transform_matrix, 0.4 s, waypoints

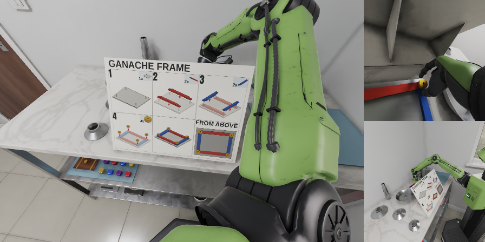R 476 -404 41, 0 0 -100, -3 100 0, 13, tips 3 28 125, 29 67 126, 6 45 69, -10 42 62. Base. Head -38 48. Camera 112 -49 448, 53 -41 -74, -62 -79 0
matrix: -1.000 -0.029 -0.002 0.476 -0.029 1.000 -0.002 -0.404 0.002 -0.002 -1.000 0.041; gripper: 0.013; thumb: 0.003 0.028 0.125; index: 0.029 0.067 0.126; middle: 0.006 0.045 0.069; ring: -0.010 0.042 0.062
base: 0.000 0.000 0.000
head: -0.663 0.839

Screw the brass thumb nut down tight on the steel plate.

matrix: -1.000 -0.030 -0.003 0.476 -0.030 1.000 -0.001 -0.404 0.003 -0.001 -1.000 0.041; gripper: 0.000; thumb: 0.010 0.046 0.123; index: 0.025 0.049 0.122
